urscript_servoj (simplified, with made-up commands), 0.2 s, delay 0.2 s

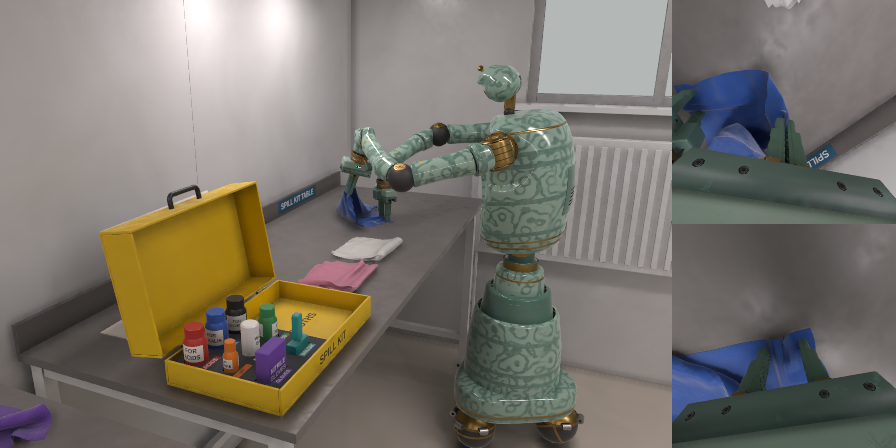R joints 99 -9 -113 59 -102 83 -6, 521 69 14, 0 1 -100, -75 67 0, 40. L joints 81 34 -59 89 101 -120 -149, 610 211 144, 31 0 -95, 78 57 25, 2. Torso joints 289. Base. Camera -260 2138 667, 41 -86 -30, -90 -43 -1
right: servoj([1.7294, -0.1490, -1.9771, 1.0352, -1.7718, 1.4411, -0.1094])
right: rq_move(161)
left: servoj([1.4099, 0.5914, -1.0292, 1.5519, 1.7612, -2.0949, -2.6051])
left: rq_move(251)
set_torso([0.289])
set_base([0.000, 0.000, 0.0000])

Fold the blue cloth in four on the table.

right: servoj([1.7241, -0.1453, -1.9791, 1.0278, -1.7713, 1.4379, -0.1192])
right: rq_move(180)
left: servoj([1.4105, 0.5903, -1.0289, 1.5492, 1.7621, -2.0949, -2.6062])
left: rq_move(255)
set_base([0.000, 0.000, -0.0001])
